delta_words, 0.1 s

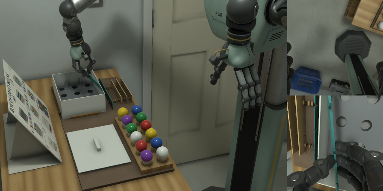R -252 861 1667, 19 98 10, -84 21 -49, 0, tips 0 -8 144, 23 7 146, 0 7 146, -23 7 146. L 245 568 989, 1 100 0, -55 1 84, 126, tips 0 76 145, 23 -74 147, 0 -74 147, -23 -74 147. Base. Camera 1014, 0 51 86, 100 0 0

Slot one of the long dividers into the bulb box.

R left 28 up 1 near 10 tipaway 3 ccw 3 tipright 3t500520489i500490496m500490496r500489495 L right 2 up 1 tipaway 0 B500500500
